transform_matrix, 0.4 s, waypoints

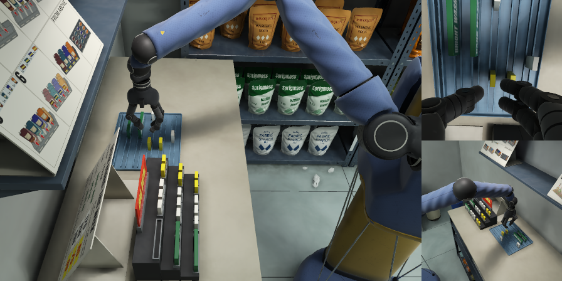R 59 -1018 125, 1 2 -100, -34 94 1, 23, tips 0 -23 177, 15 22 178, -15 22 178. Base. Camera 947 -506 1037, -69 -20 -70, -32 95 5
matrix: -0.942 -0.337 0.007 0.059 -0.337 0.941 0.018 -1.018 -0.013 0.015 -1.000 0.125; gripper: 0.023; thumb: 0.000 -0.023 0.177; index: 0.015 0.022 0.178; middle: -0.015 0.022 0.178
base: 0.000 0.000 0.000

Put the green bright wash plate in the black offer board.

matrix: -0.942 -0.336 0.002 -0.008 -0.336 0.942 0.006 -1.132 -0.004 0.005 -1.000 0.091
